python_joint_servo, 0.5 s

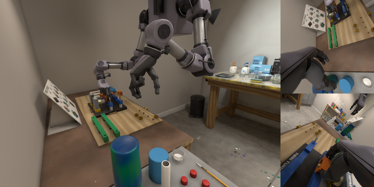R joints 11 7 86 44 -94 -87, 438 -218 121, 2 0 -100, 1 100 0, 37, tips 15 20 124, 23 71 125, 5 74 126, -12 43 55, -28 40 51. L joints 9 20 119 31 -103 -49, 450 343 298, 4 38 -93, -52 80 30, 65, tips 15 -7 125, 24 -86 125, 5 -87 125, -11 -40 66, -27 -37 60. Torso joints 796. Base. Camera 728 750 466, -49 -81 -32, -85 53 -5
right.servo_j([0.188, 0.124, 1.498, 0.767, -1.647, -1.513])
right.gripper.move(0.037)
right.move_thumb(0.015, 0.020, 0.124)
right.move_index(0.023, 0.071, 0.125)
right.move_middle(0.005, 0.074, 0.126)
right.move_ring(-0.012, 0.043, 0.055)
right.move_little(-0.028, 0.040, 0.051)
left.servo_j([0.149, 0.353, 2.071, 0.541, -1.795, -0.858])
left.gripper.move(0.065)
left.move_thumb(0.015, -0.007, 0.125)
left.move_index(0.024, -0.086, 0.125)
left.move_middle(0.005, -0.087, 0.125)
left.move_ring(-0.011, -0.040, 0.066)
left.move_little(-0.027, -0.037, 0.060)
torso.move(0.796)
base.move(0.000, 0.000, 0.000)

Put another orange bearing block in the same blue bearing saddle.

right.servo_j([0.170, 0.124, 1.488, 0.768, -1.604, -1.546])
right.gripper.move(0.022)
right.move_thumb(0.015, 0.024, 0.124)
right.move_index(0.023, 0.070, 0.125)
right.move_middle(0.005, 0.071, 0.126)
right.move_ring(-0.012, 0.042, 0.056)
left.move_thumb(0.015, -0.007, 0.124)
left.move_index(0.024, -0.086, 0.126)
left.move_middle(0.005, -0.088, 0.125)
left.move_ring(-0.011, -0.040, 0.065)
